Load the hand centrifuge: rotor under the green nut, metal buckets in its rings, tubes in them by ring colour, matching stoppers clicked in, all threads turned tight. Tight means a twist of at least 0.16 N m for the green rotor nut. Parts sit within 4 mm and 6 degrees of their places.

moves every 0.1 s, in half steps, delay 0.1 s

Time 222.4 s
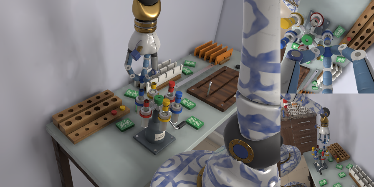C536 R510603408500600500429500570014t500485646i514508646m488507646e551505348

R499520497
R500516500
R500512500
R500508500
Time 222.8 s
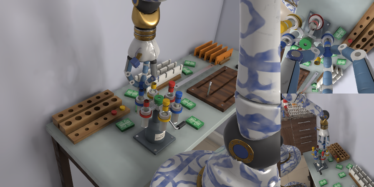C536 R509608408500600500429500570014t500485646i514508646m488508646e549505349

hold
hold
hold
R500506500
R500514500
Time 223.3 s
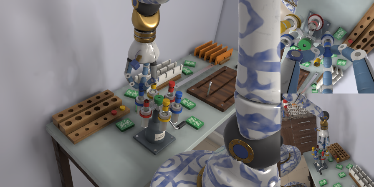C536 R509609408500600500429500570014t500485646i514508646m488508646e549505350

R500520500
R503520499
R503518499
R500516500t500523486i470483478m529482477
